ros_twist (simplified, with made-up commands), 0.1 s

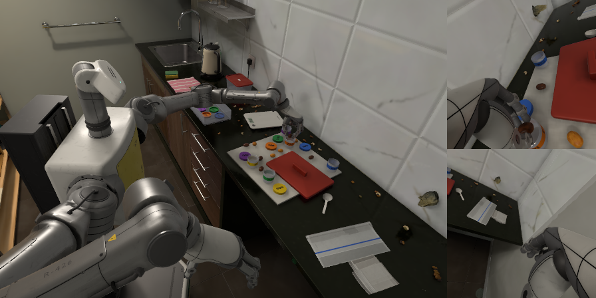R 403 -380 315, 0 0 -100, 100 0 0, 104, tips 9 -10 133, 25 112 135, 6 113 135, -11 113 131. L 749 450 80, -1 -1 -100, -97 25 1, 16, tips 16 -35 134, 26 -66 135, 7 -68 135, -11 -45 64. Base. Camera 389 -676 855, 3 79 -61, 100 0 4

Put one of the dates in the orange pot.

right_twist: {linear: {x: 0.000, y: 0.000, z: 0.000}, angular: {x: 0.00, y: 0.00, z: 0.00}}
right_gripper: {position: 0.104}
right_thumb: {thumb_x: 0.000, thumb_y: 0.000, thumb_z: 0.000}
right_index: {index_x: 0.000, index_y: 0.000, index_z: 0.000}
right_middle: {middle_x: 0.000, middle_y: 0.000, middle_z: 0.000}
right_ring: {ring_x: 0.000, ring_y: 0.000, ring_z: 0.000}
left_twist: {linear: {x: 0.007, y: 0.001, z: -0.007}, angular: {x: 0.00, y: 0.00, z: 0.00}}
left_gripper: {position: 0.000}
left_thumb: {thumb_x: 0.000, thumb_y: 0.000, thumb_z: 0.000}
left_index: {index_x: 0.000, index_y: 0.000, index_z: 0.000}
left_middle: {middle_x: 0.000, middle_y: 0.000, middle_z: 0.000}
left_ring: {ring_x: 0.000, ring_y: 0.000, ring_z: 0.000}
cmd_vel: {linear: {x: 0.000, y: 0.000}, angular: {z: 0.00}}
